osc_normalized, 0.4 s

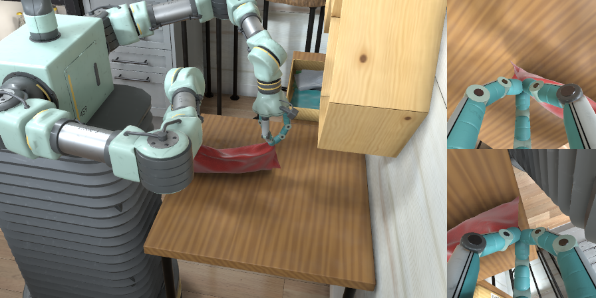R 313 54 130, -19 31 -93, -67 66 35, 0, tips 0 -9 145, 5 4 144, -7 5 144. L 556 116 132, 13 -6 -99, -27 -96 3, 0, tips 0 9 145, 6 -3 144, -8 -3 145. Base. Camera 621 -846 846, -16 77 -62, 98 21 0

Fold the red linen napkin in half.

[0.035, -0.136, -0.083, 0.074, 0.003, -0.001, 1.00, 0.000, 0.000, 0.000, 0.000, 0.000, 0.000, 0.000, 0.000, 0.000, 0.030, -0.139, -0.089, -0.028, 0.014, 0.000, 1.00, 0.000, 0.000, 0.000, 0.000, 0.000, 0.000, 0.000, 0.000, 0.000, 0.000, 0.000, 0.000]
